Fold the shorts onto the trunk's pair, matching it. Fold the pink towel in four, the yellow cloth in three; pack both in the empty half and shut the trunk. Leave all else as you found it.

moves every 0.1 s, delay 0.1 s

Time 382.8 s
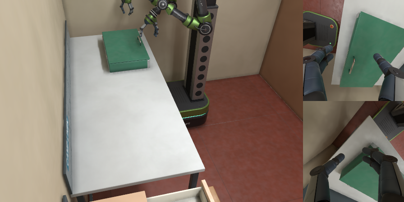C540 R449739826500600500588500453042t500469646i512529647m488529647e542722824 L496734714486599497409486460100t500559646i512443647m488442647e597717713

hold
hold
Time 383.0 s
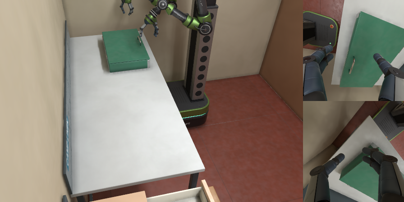C540 R449739826500600500588500453042t500469646i512529647m488529647e542722824 L496734714486599497409486460100t500559646i512443647m488442647e597717713

done
